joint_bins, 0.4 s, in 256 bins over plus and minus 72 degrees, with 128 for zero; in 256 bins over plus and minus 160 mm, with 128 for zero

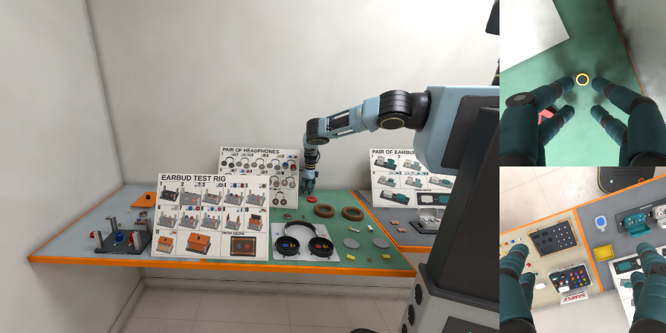R joints 109 94 -90 129 -79 105 127, 332 -359 380, 0 0 -100, 0 100 0, 112, tips 19 -66 131, 19 66 131, -19 66 131, -19 -66 131. L joints 47 59 -77 58 -95 58 -14, 452 496 22, 0 0 -100, 98 -21 0, 18, tips 19 17 131, 19 -17 131, -19 -17 131, -19 17 131. Torso joints 846. Base. Camera -745 391 590, 88 33 -35, 35 -94 0

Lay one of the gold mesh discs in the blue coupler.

128 128 128 128 128 128 128 255 128 128 128 128 128 128 128 128 128 128 128 128 128 128 128 128 128 128 128 40 128 128 128 128 128 128 128 128 128 128 128 128 128 128 128 128
